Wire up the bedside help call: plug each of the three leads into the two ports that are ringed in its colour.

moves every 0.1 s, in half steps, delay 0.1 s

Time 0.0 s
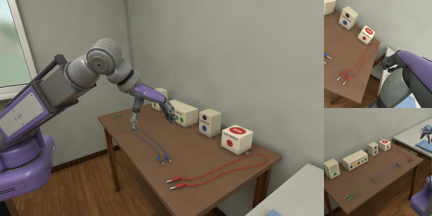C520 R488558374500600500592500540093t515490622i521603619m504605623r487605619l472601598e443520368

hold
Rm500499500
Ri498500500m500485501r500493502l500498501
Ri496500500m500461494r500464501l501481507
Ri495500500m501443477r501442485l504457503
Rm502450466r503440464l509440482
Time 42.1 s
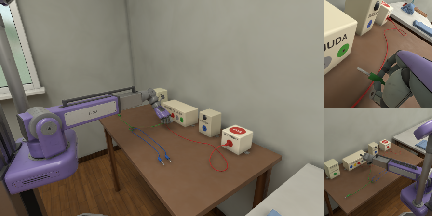C520 R506631520517598512555501416000t518537604i519558604m507532570r492528564l483531557e463581517

R525506501500510500500t501507495i501493497
R513502502500506500500
R504500499i502492495
hold
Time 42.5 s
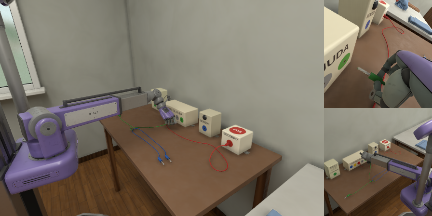C520 R511632520517598511549501413000t518536604i519559605m507532569r492528564l483531556e467582519

R500498498
hold
hold
R504496501
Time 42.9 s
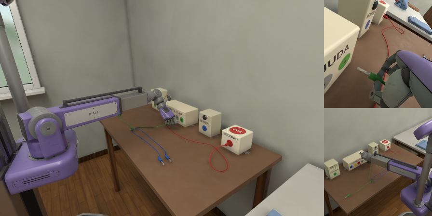C520 R511632520517598511549501413000t518536603i520559605m507532569r492528564l483531556e467582519

R509496504498500502500
R514494507497502505500
R515492511497502507500
R515492511497502505500
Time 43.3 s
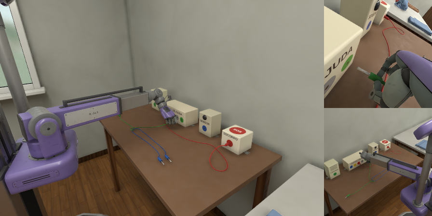C520 R513632522515598509548501412000t518536603i520559605m507532569r492528564l483531556e471581522

R514494509497500505500
R513496505
R511498506
R511498506
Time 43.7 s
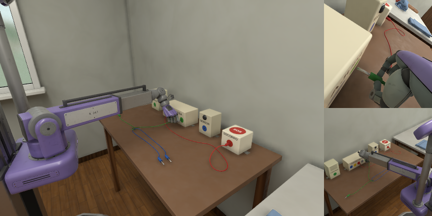C520 R515631524512599508548501412000t518536603i520559605m507532569r492528564l483531556e475580525

R511498506
R513498505
R514498507
R515498511
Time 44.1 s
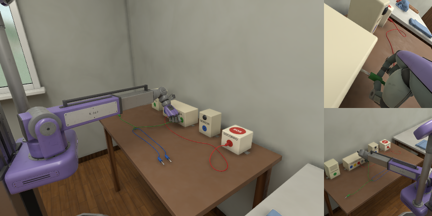C520 R518631525513599508548501412000t518536603i520559605m507532569r492528564l483531556e477581527

R515496511i501490494m500500501
R519498513t502509494i502488493l500500501
R519498513t502511493i503487492
R519498513t502513492i501485490
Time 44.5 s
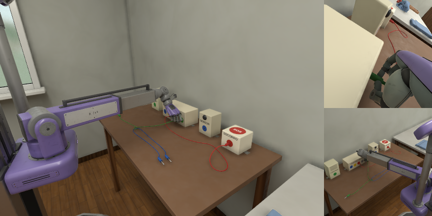C520 R520631527513599508548501412000t517537603i522559605m507532570r492528564l483531556e480581529

R521498514t503514492i502483488
R521500512t504515491i504482487
R517500513t505515490
hold
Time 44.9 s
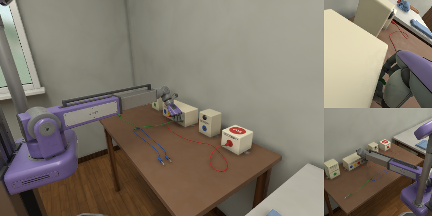C520 R523631529513599508548501412000t515537603i519559604m507532570r492528564l483531556e482580530

hold
R502500502
R500500498
R497500495
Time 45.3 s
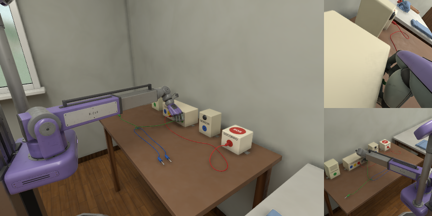C520 R523631529513599508548501412000t516537603i519559604m507532570r492528564l483531556e482580530

R496500493
hold
Rt502514491i503484489
R497498496t502516490i504483488
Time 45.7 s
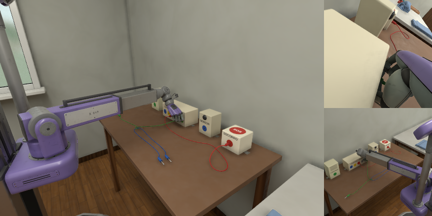C520 R523631528513599508548501412000t517537603i519559604m507532570r492528564l483531556e482580529

hold
Ri504483488
Rt501508496i502491495r500500499
R500498498t501500500i501500500r500500499
Rt500499500i500501500r499500500
Rr499500500
R499500496t500499500i499500500r500500499
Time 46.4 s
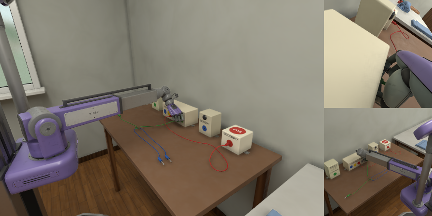C520 R523631528513599508548501412000t517536604i519561605m507532570r492528564l483531557e482580529

Rt500498500r500500499
Rt500494500i499505501m500500501r500500501l500500501
Rt500493501i499506500m500500503r500501505l500500502
Rt500495500m500502511r500501506l500500505
R500494498t501499500i500501500m499504510r499503507l500500507
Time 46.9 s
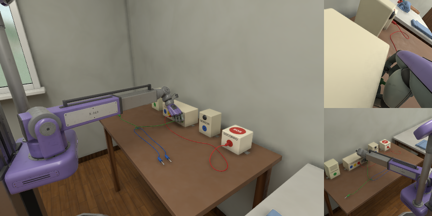C520 R523631528513599508548501412005t517529604i518566605m507532572r492529567l483531558e482581529

R495486497500496500500m500501506r499502508l500500510
R487476496500492498500m500501503r500501503l500500506
R467464500502482498500m500501503r500501503l500500504
R447458509502472498500r500500502l500501502
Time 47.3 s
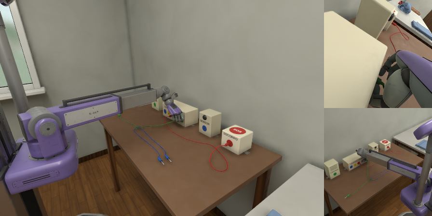C520 R521628528513599508552500414006t518529604i518566605m507534581r492531575l482531567e478577528

R423464522502464500500m500501503l500501502
R409476535502460500500m500501503l500501502
R400488543500460500500r500500501l500501502
R399496545500460500500m500501502l500501502
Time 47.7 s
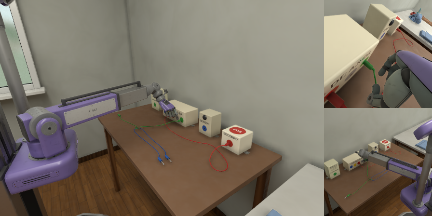C520 R506622534511599512571500430007t518529604i518566605m507536585r491531578l482532569e458573526

R397502547502462500500
R399504547502462500500
R400506549500462500500
R398506551500462500500
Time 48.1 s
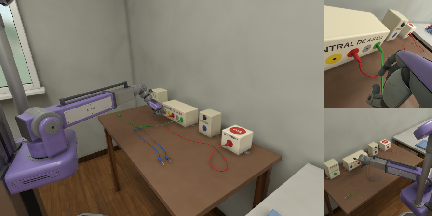C520 R485623544508599514588500452007t518529604i518566605m507537586r491531579l482532570e438574526

R400506551502464502500
R398506551502464502500
R398506551500464502500
R398504551500464502500
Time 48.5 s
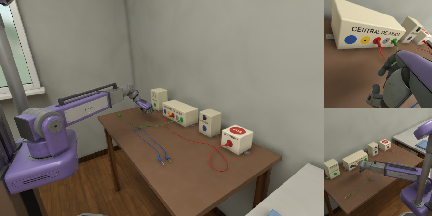C520 R464625556504599516597500476007t518529604i518566605m507537586r491531579l482532570e421575528

R398504551502462502500
R398504551502462500500
R400504551500462500500
R400502551500460502500
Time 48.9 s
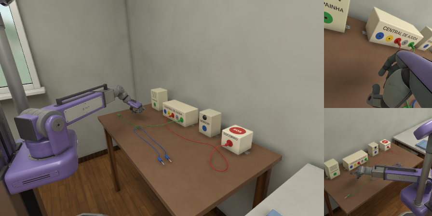C520 R443626567501599517600499502007t518529604i518566605m507537586r491531579l482532570e406577531

R402504550500460502500
R404506550502460502500
R410510549502462502500
R419512543502464502500
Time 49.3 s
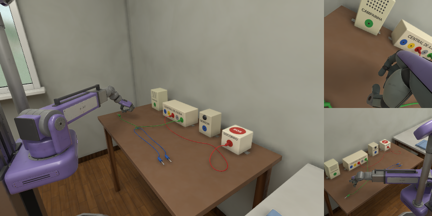C520 R423627578496599516596499529007t518529604i518566605m507537586r491531579l482532570e393578534

R434516536500468502500
R447520529500472502500
R467522521500478502500
R480520514502486502500
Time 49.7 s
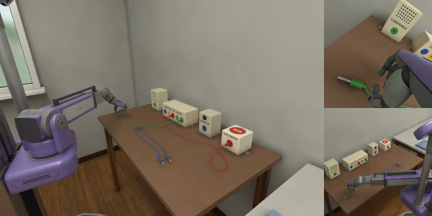C520 R410631585492599515587500549007t518529604i518566605m507537586r491531579l482532570e388581536

R493514506502492502500
R498506500
R500500500500498500500
hold
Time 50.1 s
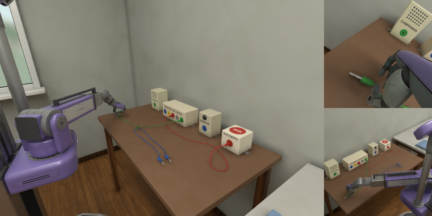C520 R409634586491598515584500554007t518529604i518566605m507537586r491531579l482532570e388583536

hold
R502498498
hold
hold
R498502500500498500500
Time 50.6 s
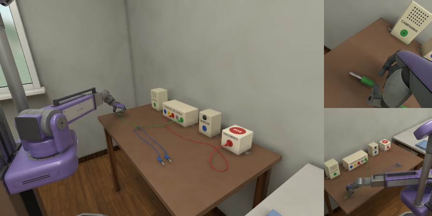C520 R409634586491599515584500554007t518529604i518566605m507537586r491531579l482532570e388583536

R496508503500496500500
R495516505500494500500
R495520507500492500500
R497522505
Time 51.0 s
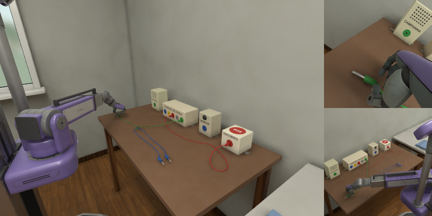C520 R408637588491599514582500557007t518529604i518566605m507537586r491531579l482532570e388585537

R496520503t500502500i500498500
R498516500t500505500i501495499
R498510500
R500506500i501495499
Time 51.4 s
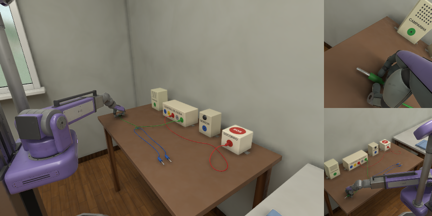C520 R407641588490599514582500558001t518533604i519562605m507537586r491531579l482532570e388588537

Ri500495499
Ri499500500
R502500498t500504498i501495497m500499499r500500498l501500499
R502502498t501510494i502489492m500498496r500499496l501499496
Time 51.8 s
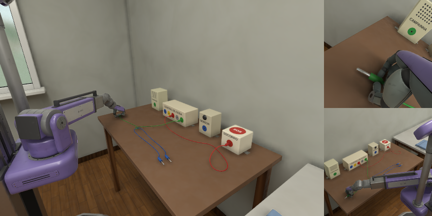C520 R407641588490599514582500558000t518534603i519560604m507536586r491531578l482532570e388589538

Rt502515491i504484489
R500494498m500498496r500499496l501499496
R500486498t502516492i504484490m500498496r500499496l501500496
R500474500t501515492i503486491m500499496r500499496
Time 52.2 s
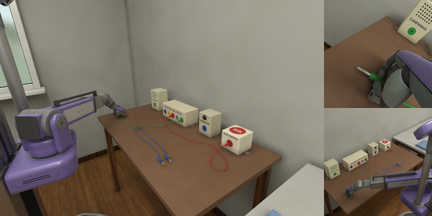C520 R407640588490599514582500558000t519536603i519558603m507534581r492530574l483531565e388588537

R502462500t500510495i502489495m500499496r500499496l501500496
R502448498t500506496i502492496m500499496r500499496l501500496
R500444498m500499496r500499496l501500496
R500452498m500499496r500499496l500500496
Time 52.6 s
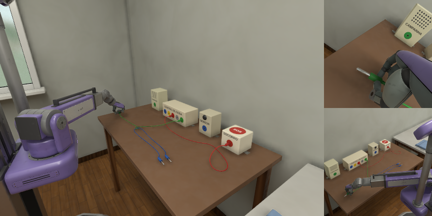C520 R407631588490599514582500558000t518536604i520559604m507533576r492529569l484531559e388581537

R500470498m500499496r500500496
R502484498
Rm500500497r500500497
hold
